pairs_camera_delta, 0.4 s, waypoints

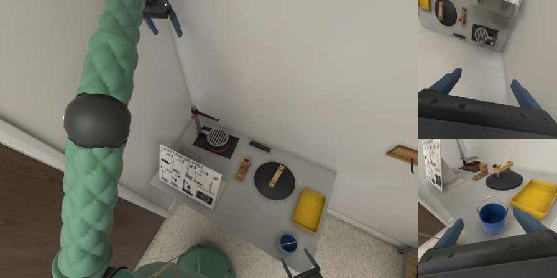R 411 563 901, -23 -52 82, 92 -38 2, 110. L -165 -421 740, 26 39 89, -88 -28 38, 110. Base. Camera 1222, -11 -50 -86

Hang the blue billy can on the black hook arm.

R: position x=+18 y=+40 z=+9 rotation rx=-5.4 ry=+1.8 rz=+8.7 | L: position x=+0 y=+0 z=+0 | base forward=+0 left=+0 turn_left=+0.0
